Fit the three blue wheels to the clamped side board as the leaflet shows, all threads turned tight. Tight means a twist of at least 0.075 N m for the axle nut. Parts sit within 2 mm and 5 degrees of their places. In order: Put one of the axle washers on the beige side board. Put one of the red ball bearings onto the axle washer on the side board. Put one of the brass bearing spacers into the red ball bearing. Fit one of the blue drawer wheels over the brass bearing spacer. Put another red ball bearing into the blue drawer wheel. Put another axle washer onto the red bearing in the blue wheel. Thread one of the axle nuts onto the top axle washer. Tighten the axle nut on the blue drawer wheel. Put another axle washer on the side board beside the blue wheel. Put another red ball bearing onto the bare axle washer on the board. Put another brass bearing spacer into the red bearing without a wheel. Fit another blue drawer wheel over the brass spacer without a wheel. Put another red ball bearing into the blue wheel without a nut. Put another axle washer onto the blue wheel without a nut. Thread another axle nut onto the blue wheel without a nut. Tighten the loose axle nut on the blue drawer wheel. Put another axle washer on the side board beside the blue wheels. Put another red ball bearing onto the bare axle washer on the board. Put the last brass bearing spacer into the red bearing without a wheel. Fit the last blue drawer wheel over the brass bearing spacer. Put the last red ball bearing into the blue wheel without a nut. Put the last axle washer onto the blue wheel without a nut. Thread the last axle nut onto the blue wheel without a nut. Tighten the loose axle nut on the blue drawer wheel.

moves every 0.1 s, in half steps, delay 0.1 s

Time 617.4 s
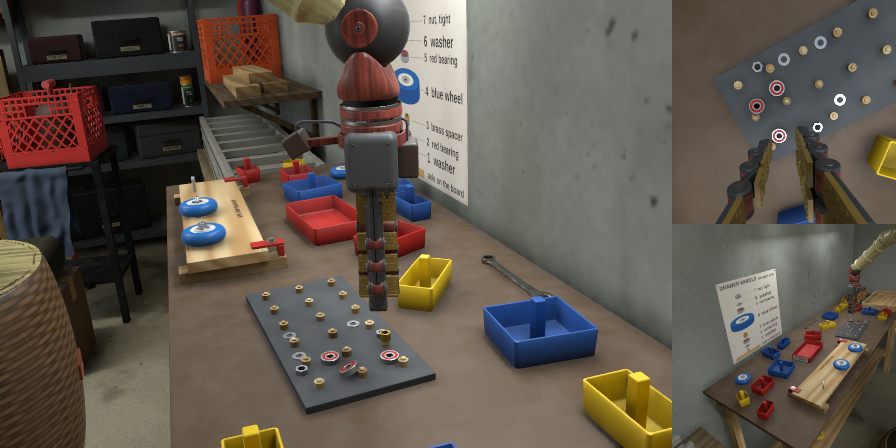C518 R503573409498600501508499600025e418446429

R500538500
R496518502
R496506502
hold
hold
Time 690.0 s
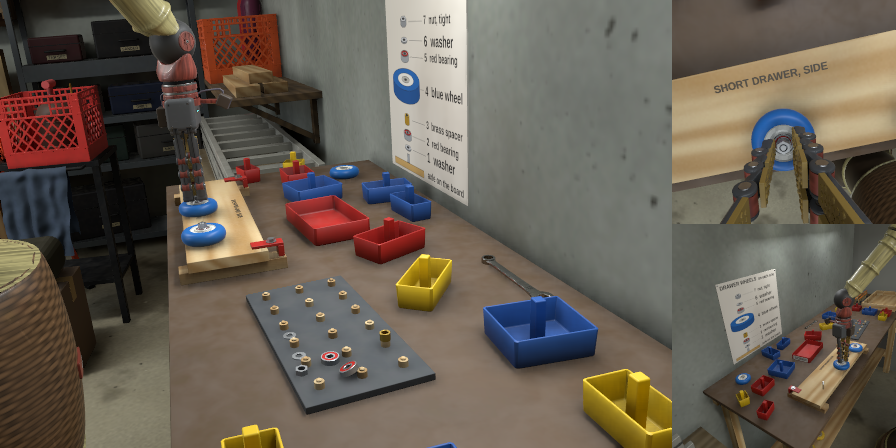C518 R421573544500600499508499400015e375431484

R501498497500598500500
R501498497500608500500
R500498496500608500496
R500498496500608500504
R498498496500608500500
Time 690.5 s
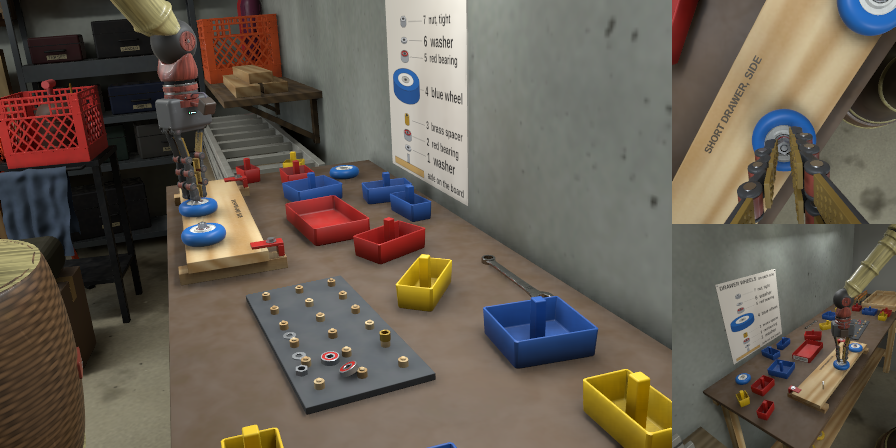C518 R421573544499600499427499432012e376431484

R498498496500608500500
R498498496500608500500
R498498496500608500500
R498498496500608500500
R498498496500610500500
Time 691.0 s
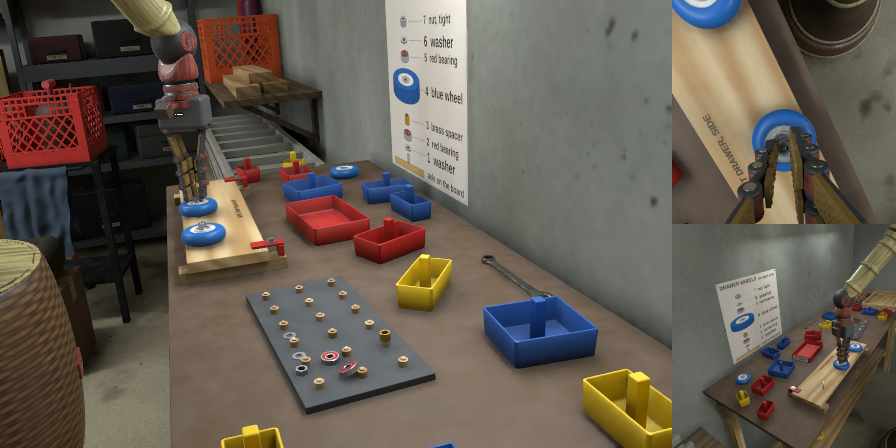C518 R421573544499600499403500525012e376431484

R498498496500610500500
R498498496500608500500
R498498496500608500500
R499498498500608500500
R499498498500608500500
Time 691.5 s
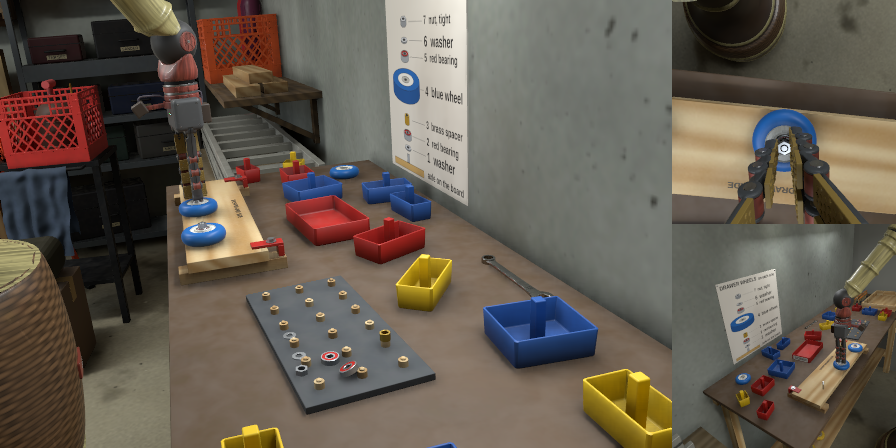C518 R421573544499600499469501595011e376431484

R499498498500608500500
R499498498500608500500
R499498498502608499500
R499498498502608499500
R499498498500608500500
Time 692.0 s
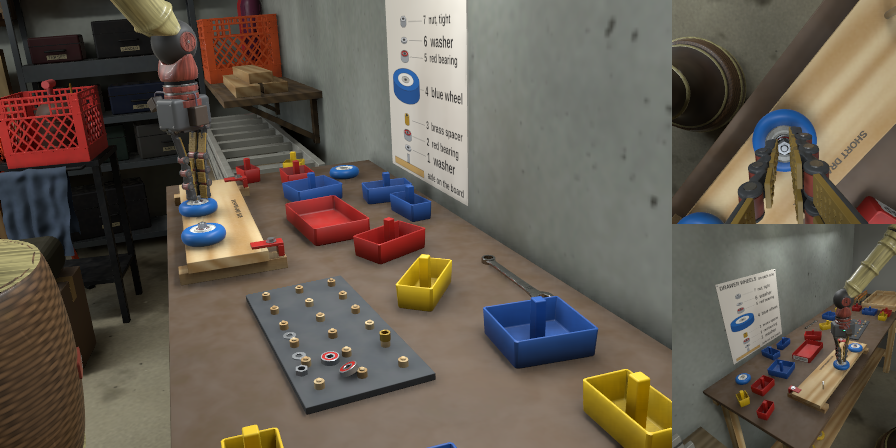C518 R421573544499600499563501578011e376431484

R499498498500608500500
R501498497499608498500
R501498497499610498500
R501496497500610500500
R501496497502584499500
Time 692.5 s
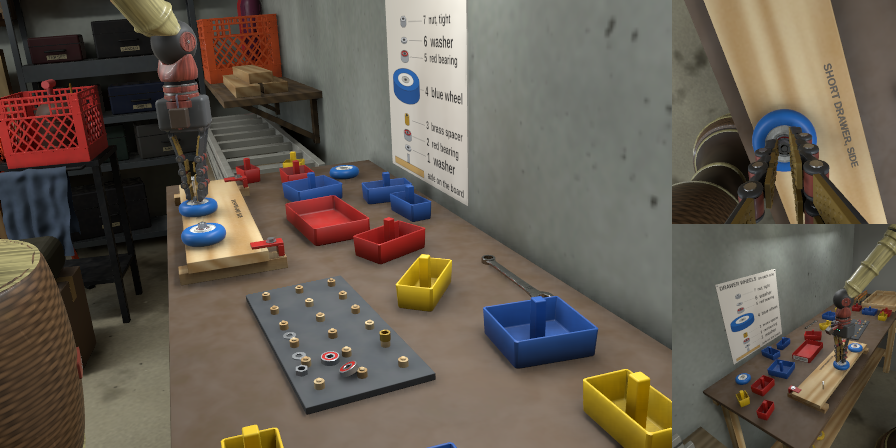C518 R421573544499600499599501488011e376431484

R501496497500542500500
hold
hold
R500496496501498497510
R500496496501498497509
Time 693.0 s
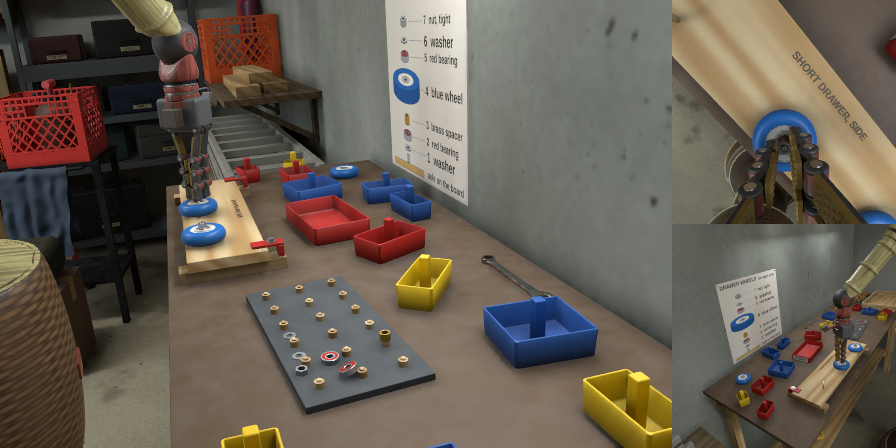C518 R421573544499600499592501460011e376431484

R500496496500496500500
R501496497500490500500
R499498498500454500500
R497496499500416500500
R498496496500396500500
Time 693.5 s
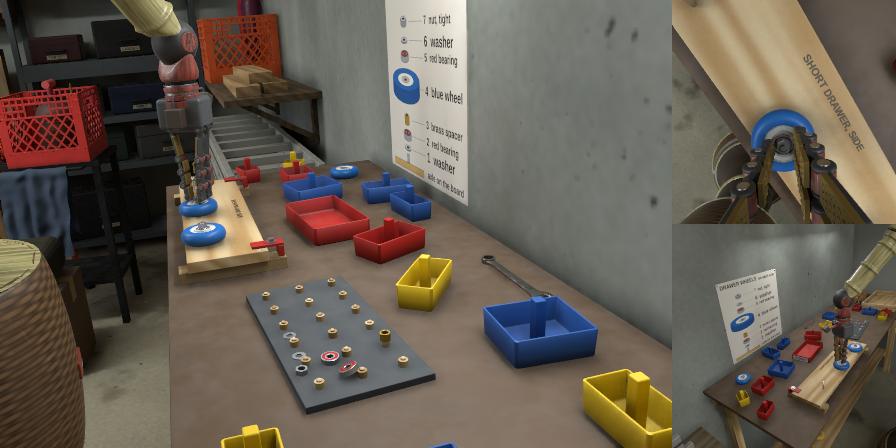C518 R421573544499600499598501483020e376431484

R498496496502392499500
R498498496500392500500
R499496498500392500500
R499496498500390500500
R499496498500390500500
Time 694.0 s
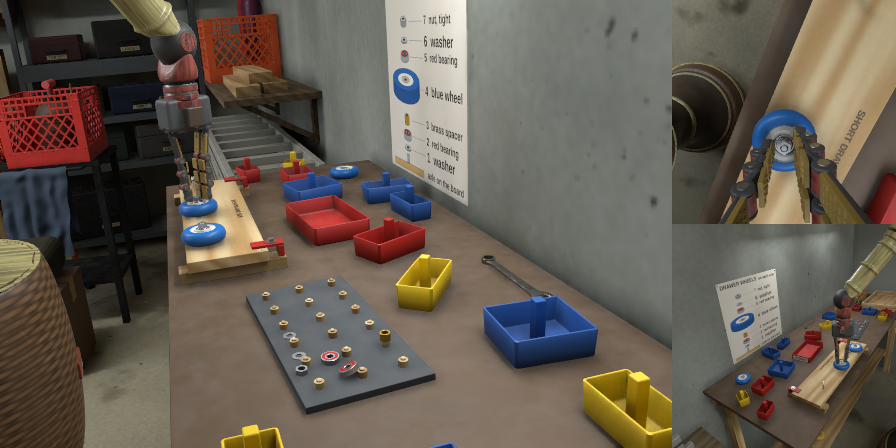C518 R421573544499600499568501573020e376431484

R498498496500392500500
R501496497500392500500
R501496497501390502500
R499496498501390502500
R498498496500392500500
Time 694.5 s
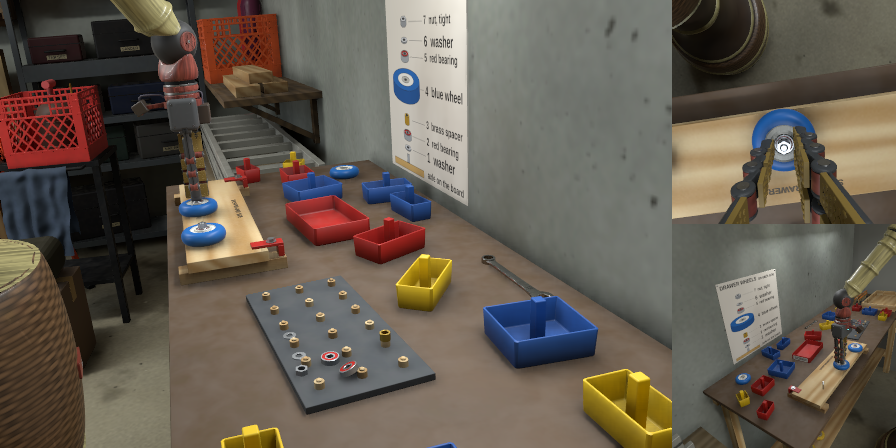C518 R421573544499600499474500597020e376431484

R498498496500392500500
R498496496500390500500
R499496498500390500500
R499496498502392499500
R499496498500392500500
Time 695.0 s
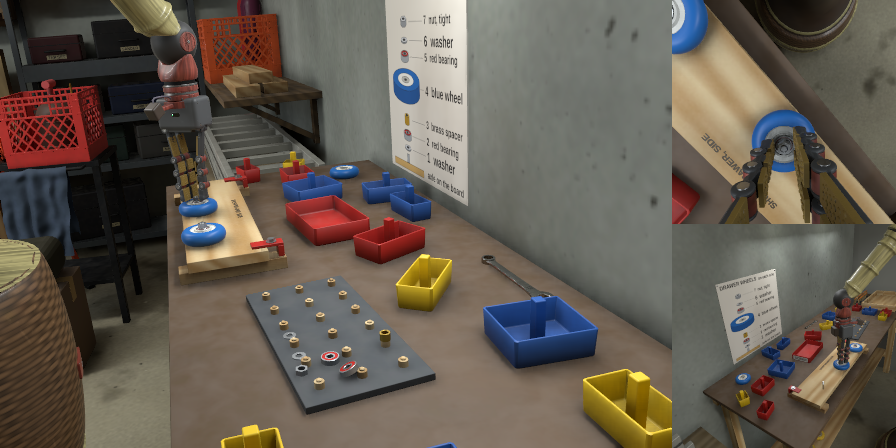C518 R421573544499600499405500530020e376431484

R500496496500392500500
R499498498500390500500
R499498498500390500500
R499496498500392500500
R498496496500392500500
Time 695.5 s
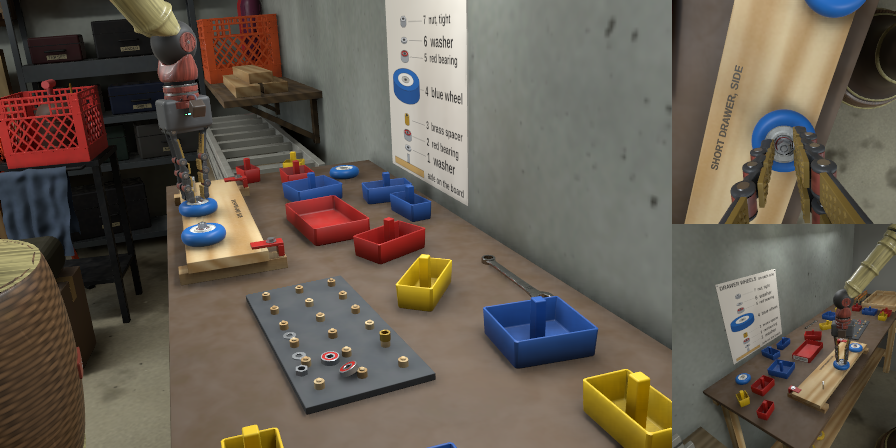C518 R421573544499600499424499435020e376431484

R498496496500392500500
R499496498501390502500
R499496498501398502500
R500498496500436500500
R500498496502476499500
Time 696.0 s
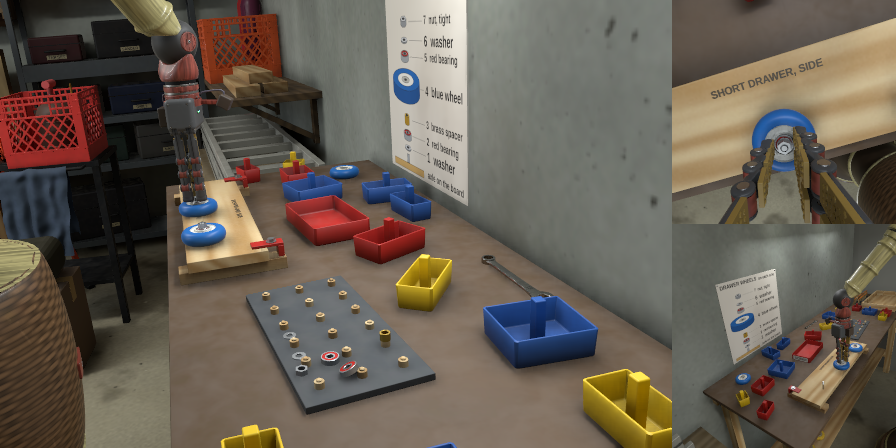C518 R421573544499600499508499400020e376431484

hold
hold
R499496498500502500480
hold
R499496498500502500500
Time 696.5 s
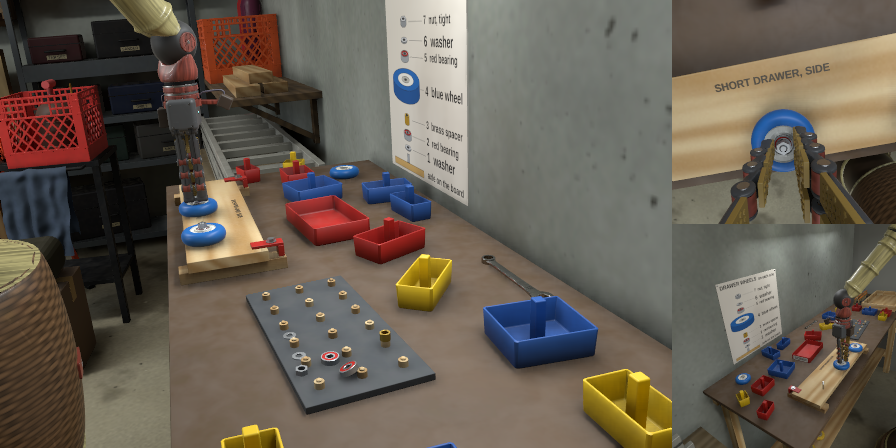C518 R421573544499600499512500401020e376431484

R498496496500510500500
R498496496500544500500
R498496496500582500500
R498496496500600500500
R498496496500602500500
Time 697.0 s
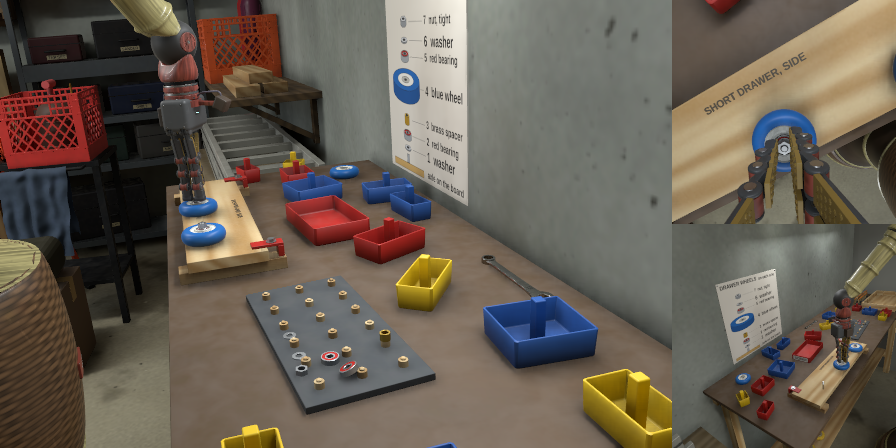C518 R421573544499600499471499404011e376431484

R498496496500604500500
R498496496500604500500
R498496496500604500500
R498496496500604500500
R498496496500604500500
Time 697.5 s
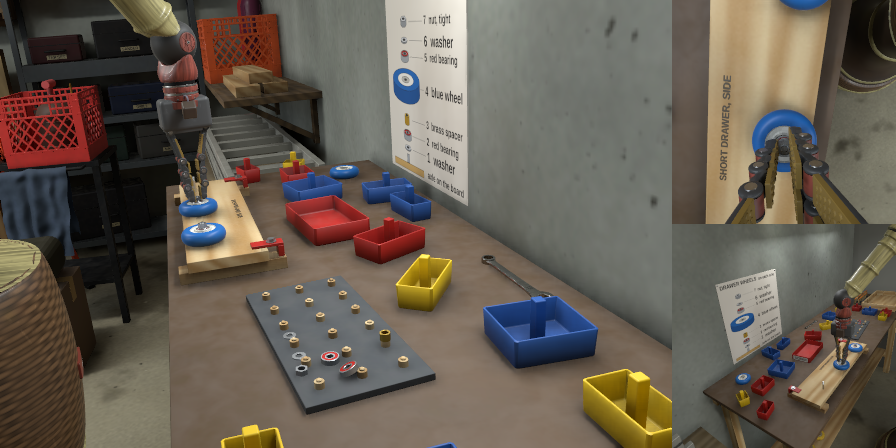C518 R421573544500600500405500469011e376431484

R498496496500602500500
R498496496500602500500
R498496496500604500500
R498496496500604500500
R499496498500604500500
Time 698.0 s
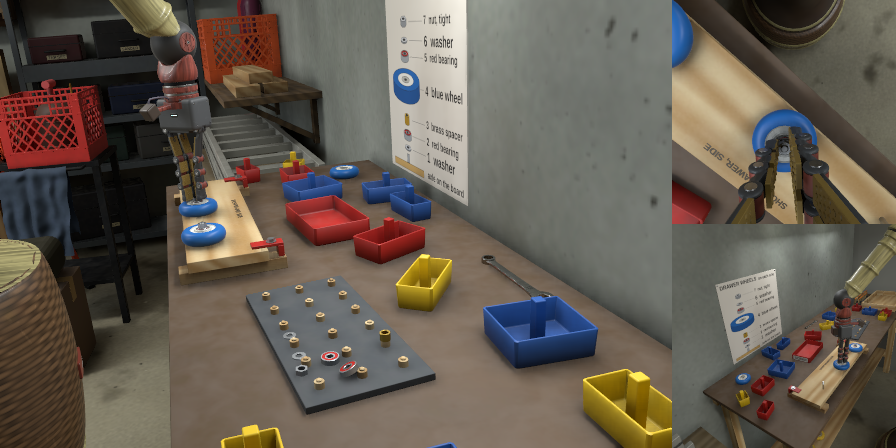C518 R421573544500600499419500559011e376431484

R499496498500604500500
R499496498500604500500
R499496498500602500500
R499496498500602500500
R499496498500604500500
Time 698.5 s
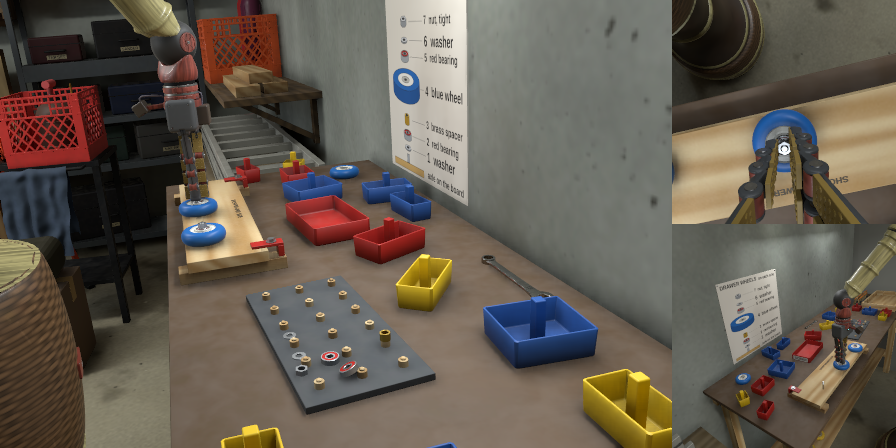C518 R421573544499600499502501600011e376431484

R499496498500604500500
R499496498500604500500
R499496498500600500500
R499496498500584500500
R501496497500566500500
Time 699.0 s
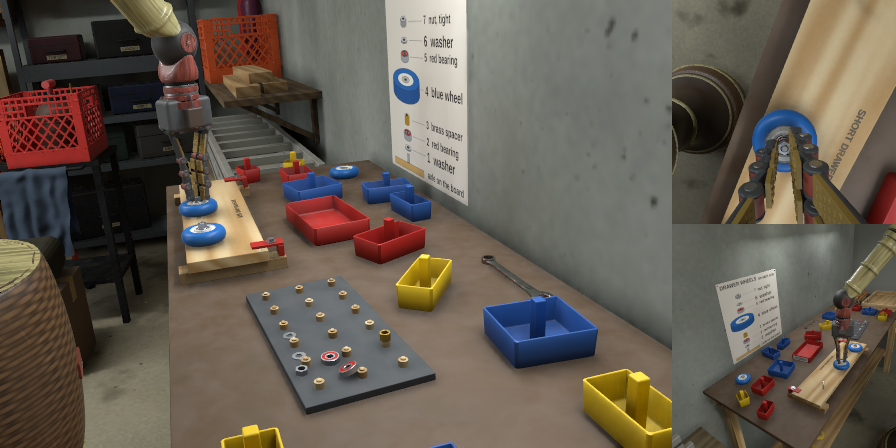C518 R421573544499600499581501558011e376431484

R501496497500558500500
R501496497499554498500
R501496497501540497500
R500496496500482500500
R500496496501468502500
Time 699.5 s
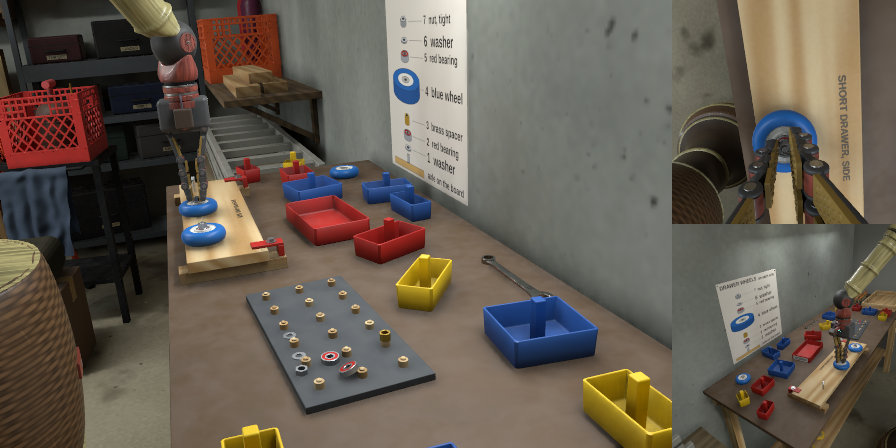C518 R421573544499600499598501521011e376431484

hold
hold
hold
R499496498500506500500
R499496498500514500500
hold
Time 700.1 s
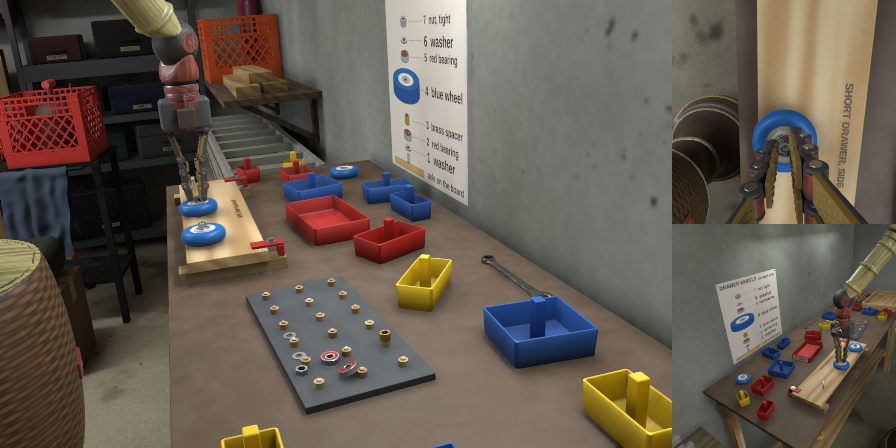C518 R421573544498600499595502532011e376431484

hold
hold
R500496496500502500511
hold
hold
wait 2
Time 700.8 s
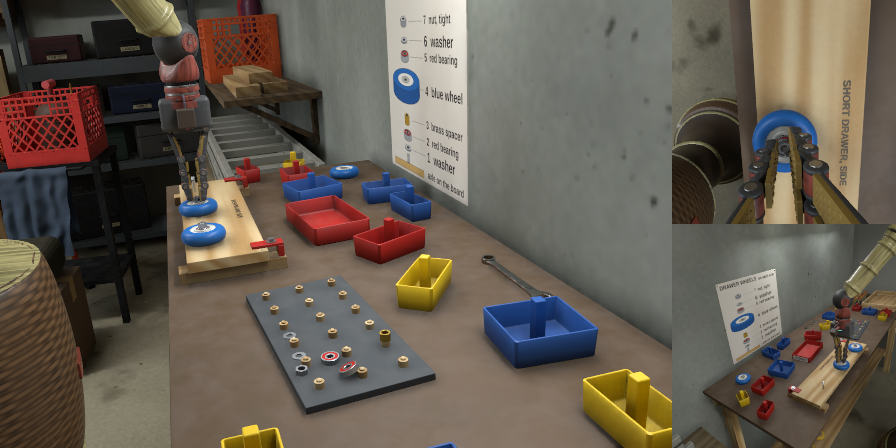C518 R421573544498600499596502528011e376431484

R498498496499502498500
hold
hold
R499496498
hold
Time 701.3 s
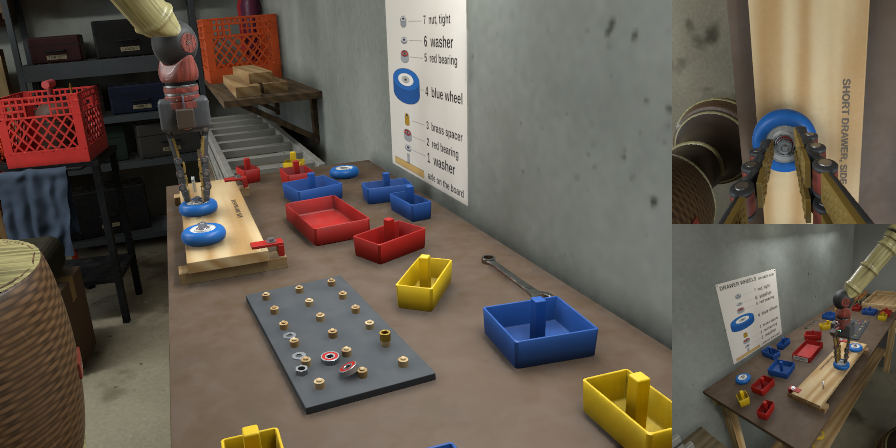C518 R421573544499600499596502527022e376431484

hold
hold
R500476496503498501478
R502456487505496502500
R516448464508494502500
R531456435510492506500
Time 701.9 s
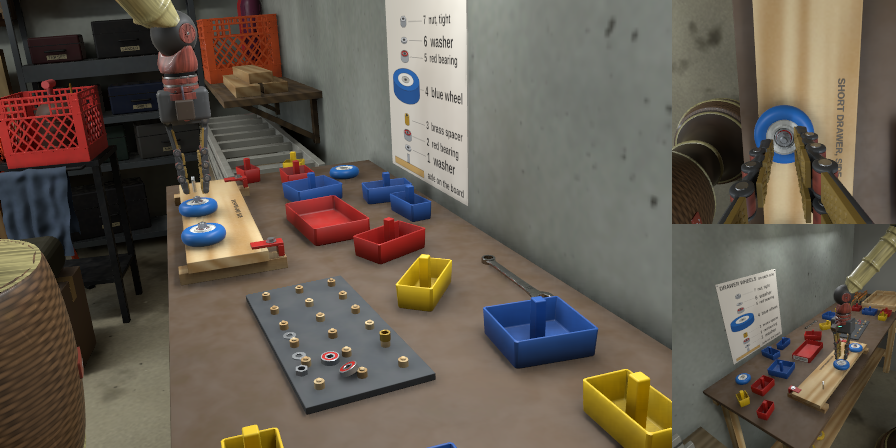C518 R422568543498600501596501529022e374429481

R543468417513490507500
R547480408513488507500
R546490406512488505500
R546496406511488503500
R546498406511488503500
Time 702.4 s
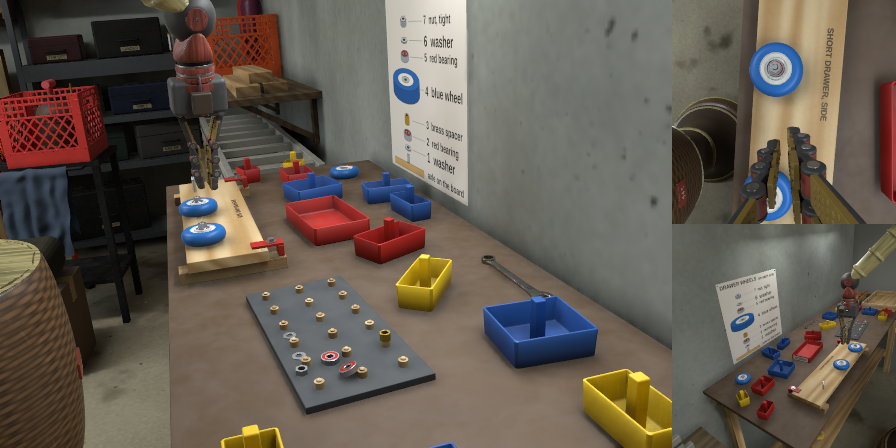C518 R433562520492599514592503538004e374425466

R548496405514488504500
R548496405514488504500
R547498403513488502500
R547498403513488502500
R548498405513488502500
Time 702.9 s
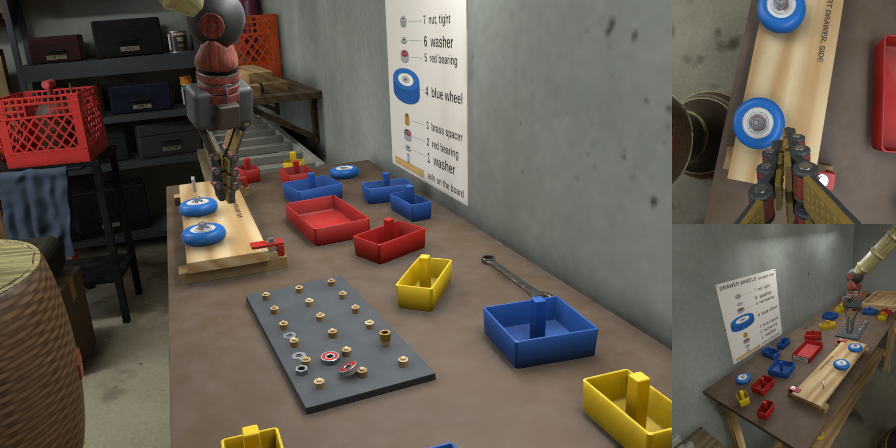C518 R446562495486595527588500548000e379426457

R548498405513488502500
R548498405513488502500
R548498405513488502500
R548498405513488502500
R548498405513490502500
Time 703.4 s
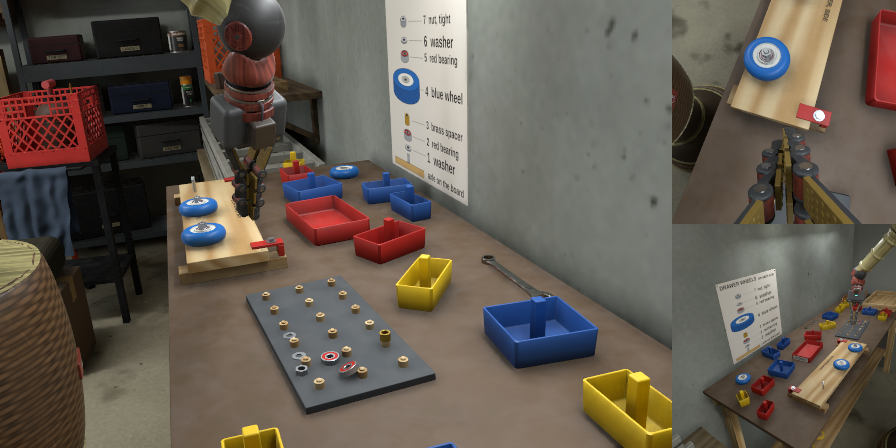C518 R459562470480590538582494557000e391430447

R546498406514490501500
R547498408514488501500
R547498408514488501500
R547500408514490501500
R546500409514490501500
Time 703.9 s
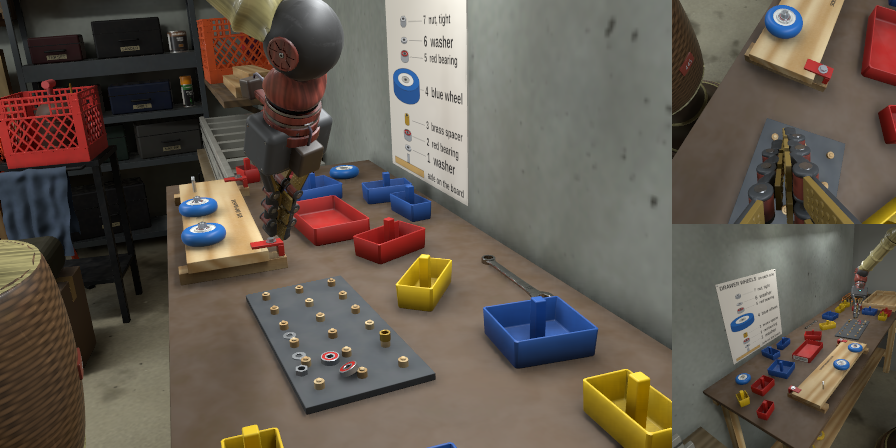C518 R472561445475583549577486563000e406439433

R547504410514490501500
R545514411515490498500
R541532418515492498500
R537550430515492498500
R523562455513492499500
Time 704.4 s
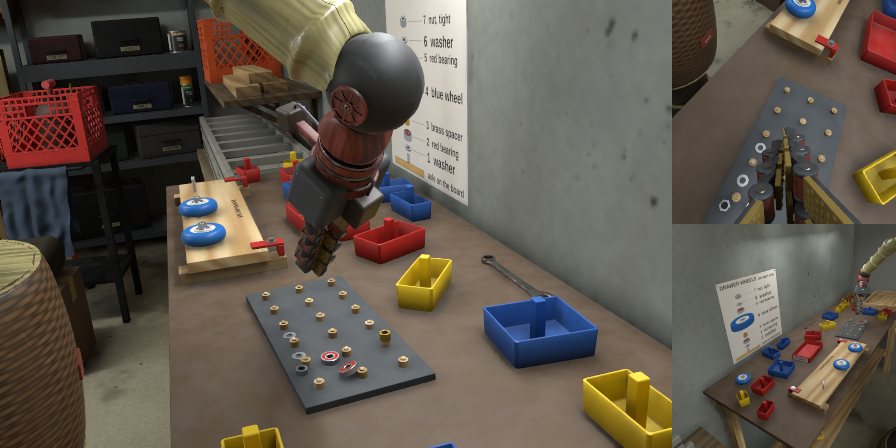C518 R484566420470575559571476566000e422454416

R511564478512494500500
R503552496506496499500
R498536501504498498500
R496516502
hold
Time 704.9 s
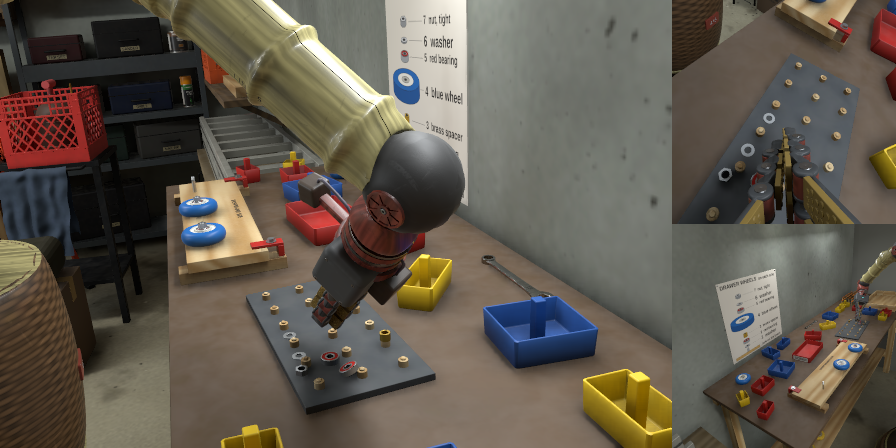C518 R487580415468570564568470567000e431470408

hold
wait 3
R497496504
R496496505
hold
hold
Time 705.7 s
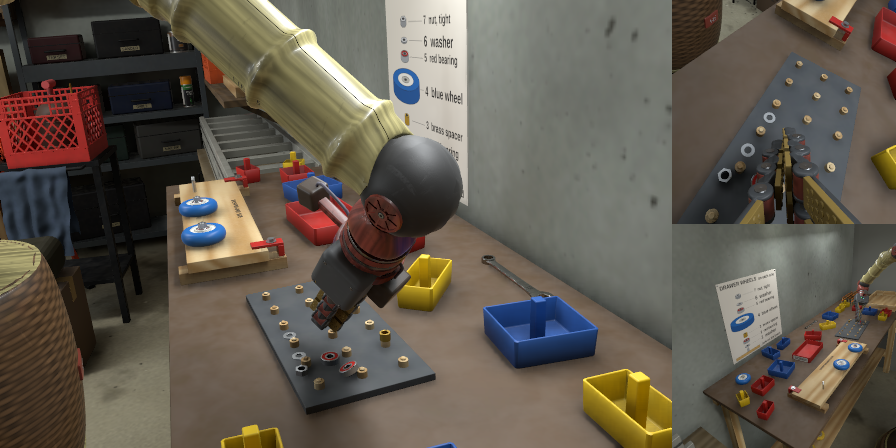C518 R487581416468570563568471567000e431470408

hold
R487498498
R477498496
R468498492
R463498491
R461504492
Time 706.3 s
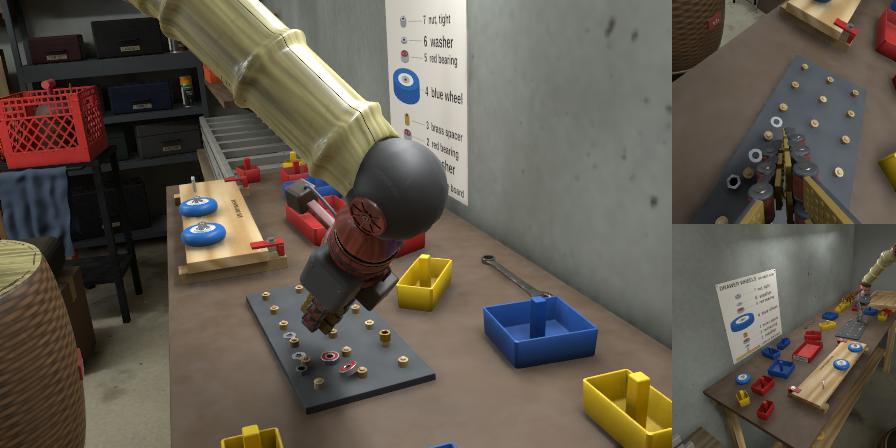C518 R483581415468570563568471567000e429468407

R464508492
R477512495498500501500
R485516497
R493516499
R498510501
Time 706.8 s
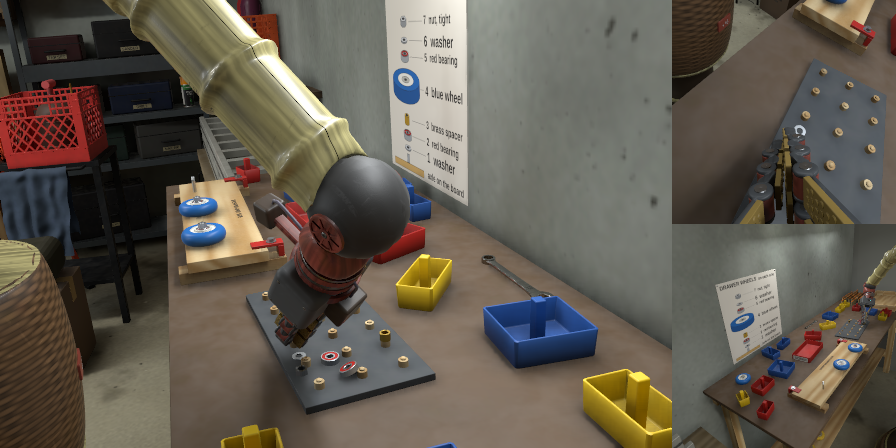C518 R476584413468571563568471567000e427467406

R507502505
R512498509
R517498511
R522498511
R524498510
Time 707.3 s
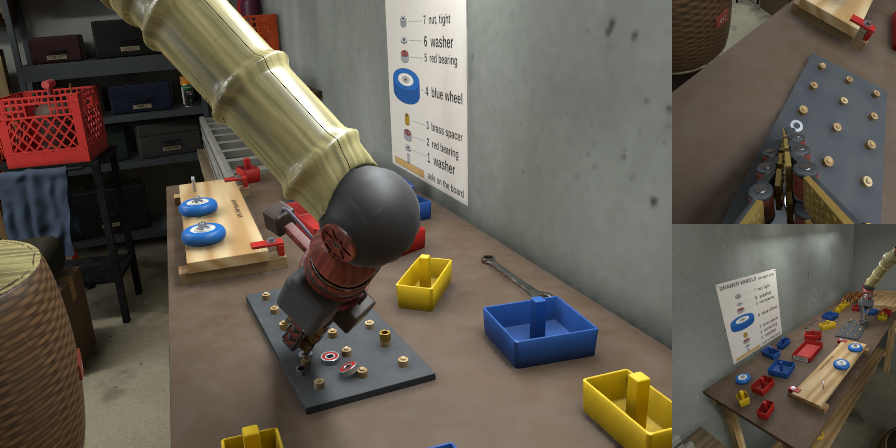C518 R478586414468571563568471567000e429469407

R522498511
R523498513
R523498513
R524498510
R524498507
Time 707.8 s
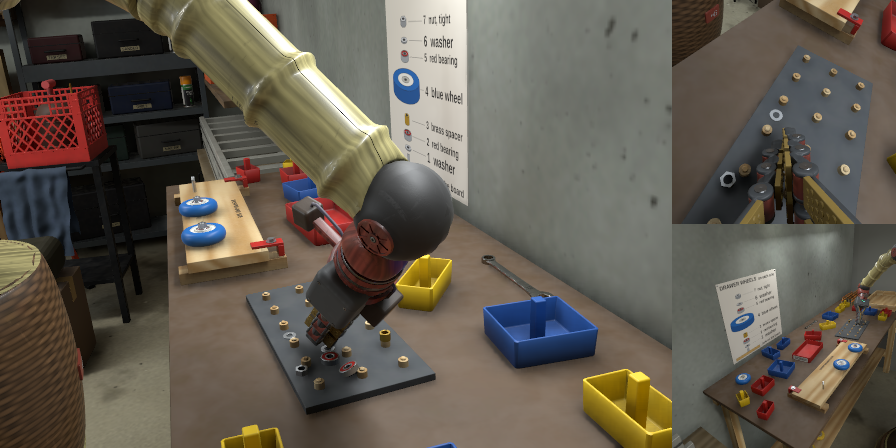C518 R485586417467570563568471567000e432473408

R523498504
R523498501
R524498498
R523498496
R520498491
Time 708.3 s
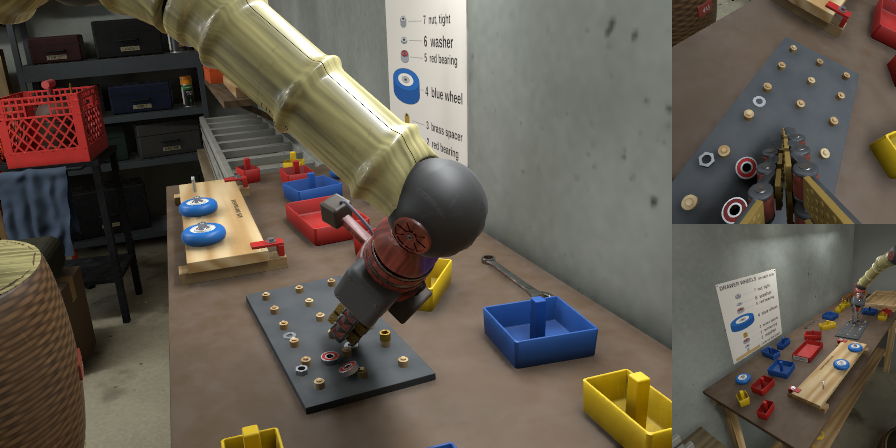C518 R493586417467570563568471567000e436477408

R516498484
R512498480
R508498477
R507498476
R506498474
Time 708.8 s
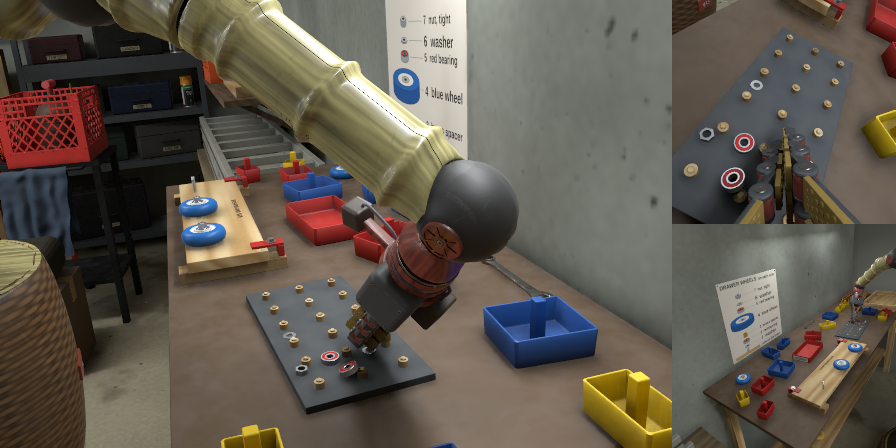C518 R497586413468570563568471567000e438482406

R506498474
R504498475
R507498476
R507498476
R509498479
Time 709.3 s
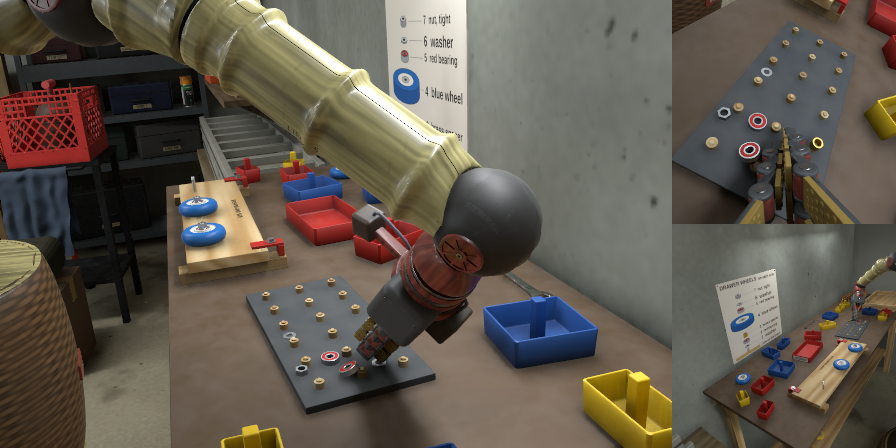C518 R500586405468570563568471567000e439486402

R512498480
R517496486
R520496491
R523498496
R523498501
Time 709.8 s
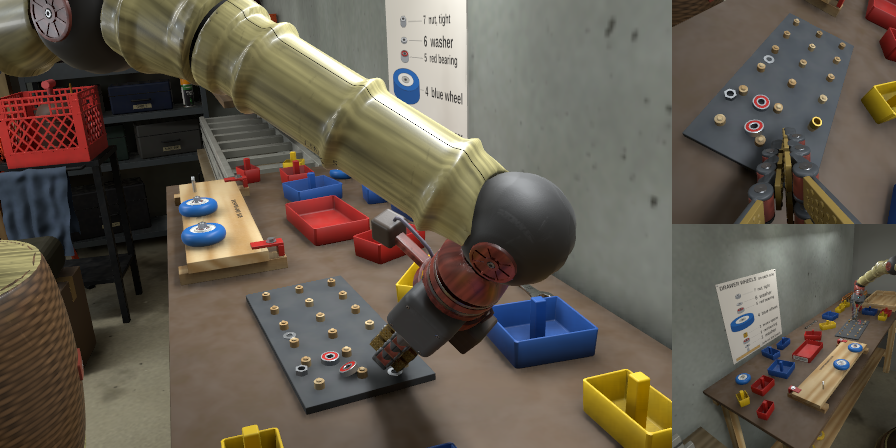C518 R504586400468571563568471567000e441493400

R524498503
R523496504
R518498504
R514498504
R510498501
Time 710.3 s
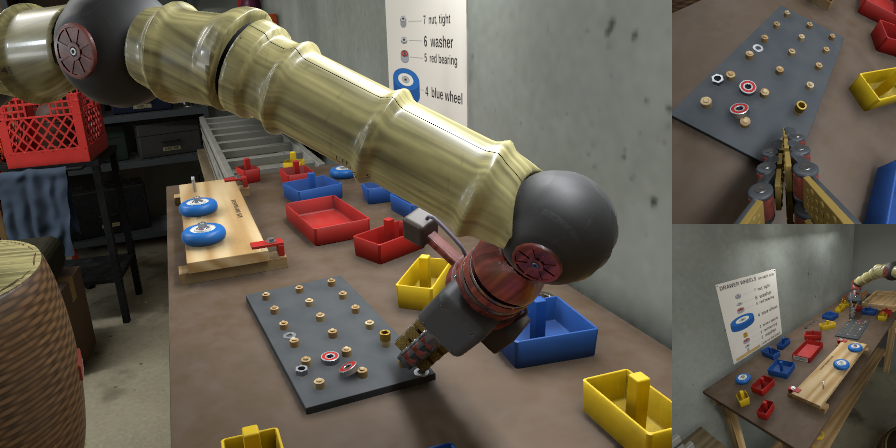C518 R511586400467571563568471567000e445500400

R507498501
hold
R499496503
hold
hold
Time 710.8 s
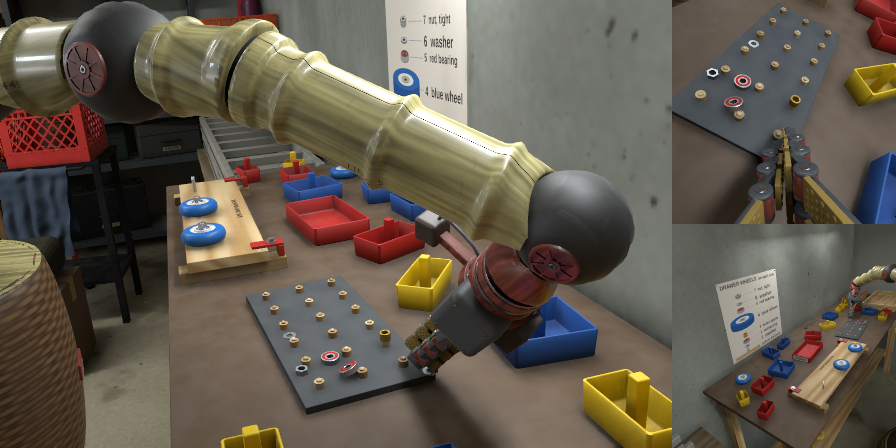C518 R514586400467570563568471567000e446504400

hold
hold
R496492502
R496488502
R496480502
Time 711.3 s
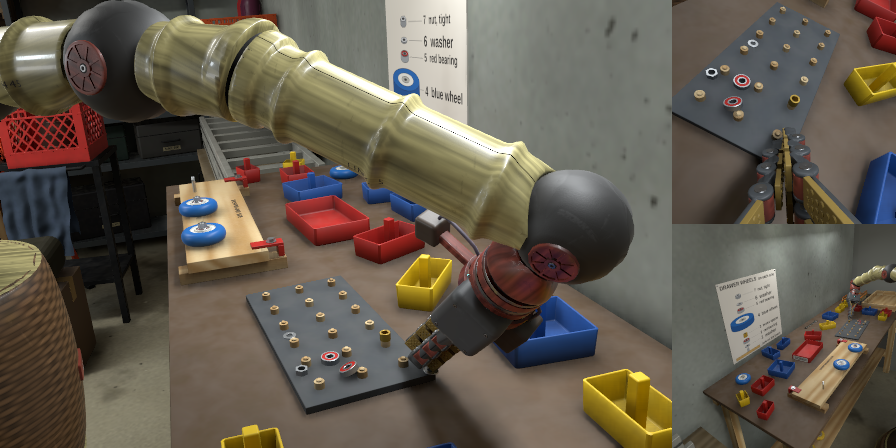C518 R514586400468571563568471567000e446503400

R496476502499500498523
R496482502488494495500
R499492503476486490500
R500494504471480489500
R500494504469480490500
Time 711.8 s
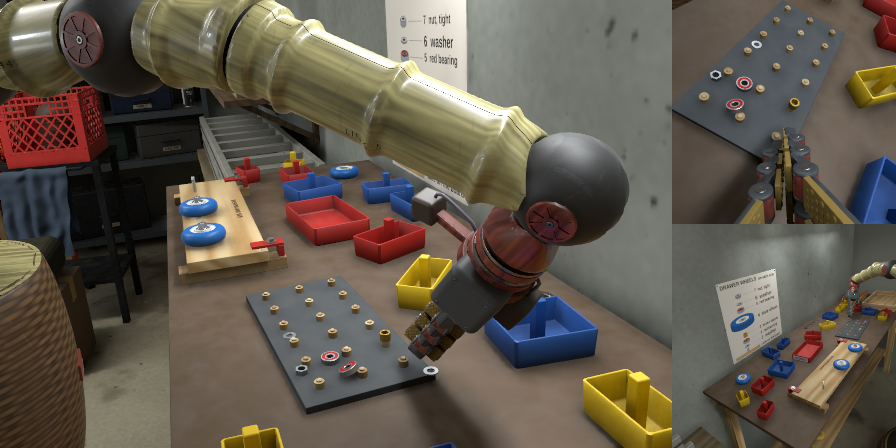C518 R514583400467577556564475573000e445496403

R501494502468480492500
R501494502469480494500
R501498502469480494500
R500502504472480495500
R497500504482486496500
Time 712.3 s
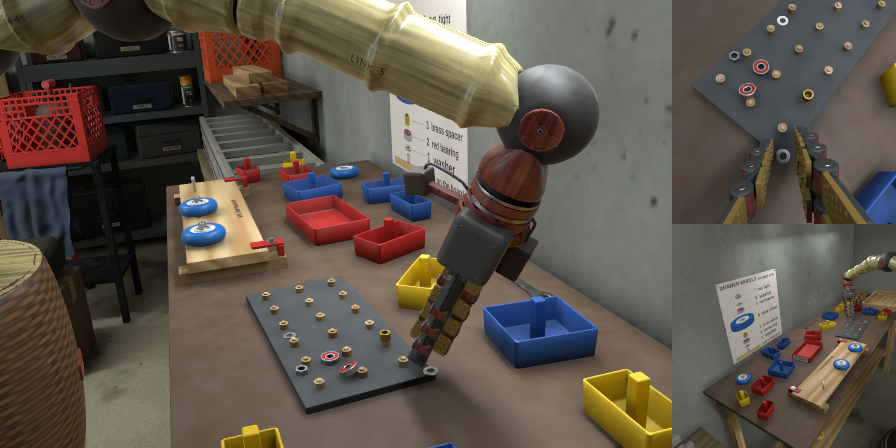C518 R515583401465590526548493588023e444484414

hold
hold
hold
R498506501500496500500
R496516502500490500500
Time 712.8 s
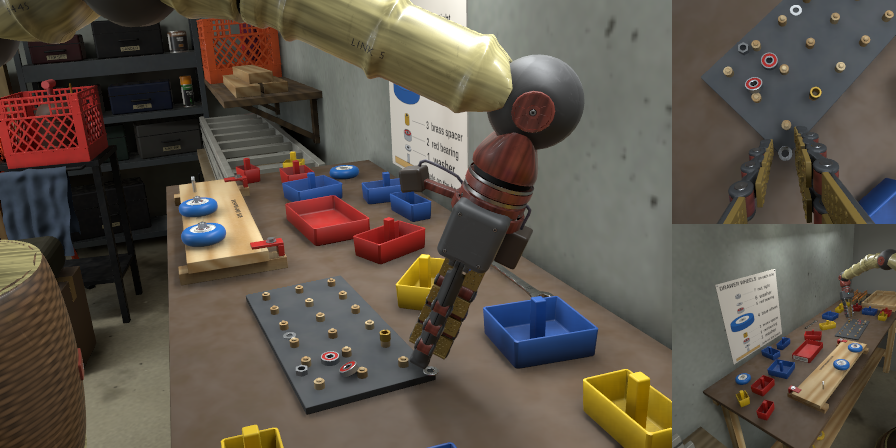C518 R515584401465592516542500591023e444482418

R496520502
R496514502
hold
R496498500
hold
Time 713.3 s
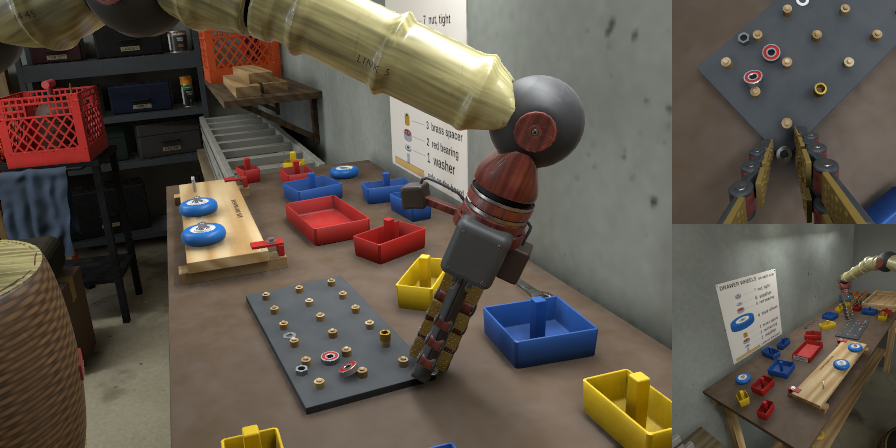C518 R515588401464592515538500592023e445484418

R498496501500498500500
R498496501
hold
hold
hold
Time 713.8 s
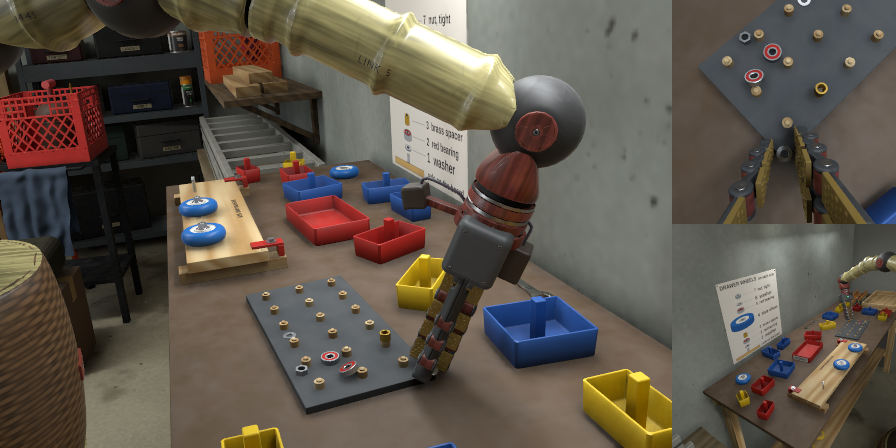C518 R515588401464592515537500593023e445485418

R496498500499500498489
hold
R496496502
hold
hold
hold
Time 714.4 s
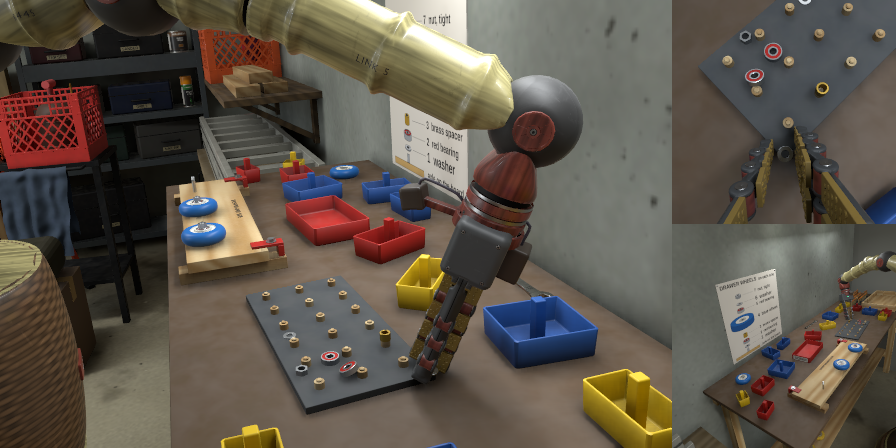C518 R515588401465592514537500593021e445484418

hold
hold
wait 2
R495476503
R495452503
R494422506
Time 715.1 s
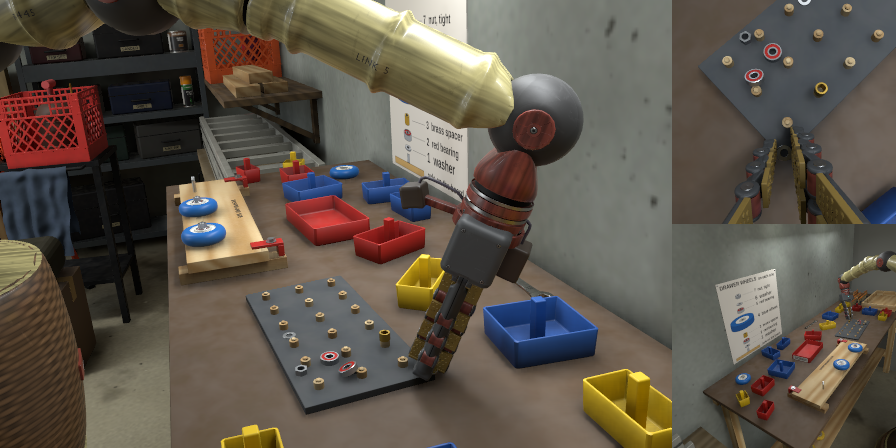C518 R515587401465592514537500593015e445483418

R488410516500498500500
R479410537500496500500
R467424560
R457444579501496502500
R451462589501496502500
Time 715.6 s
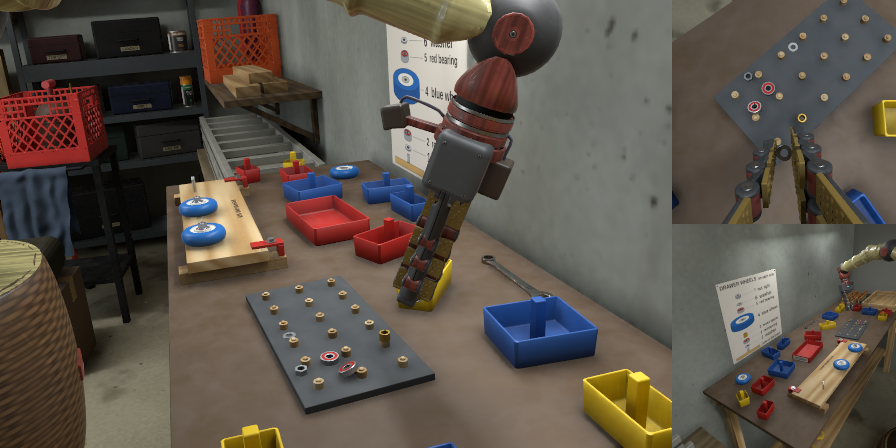C518 R511567408465593514536500593015e438468424

R448480592501496502500
R448488592500496500500
R447496595500496500500
R447496595
R447496595503496501500
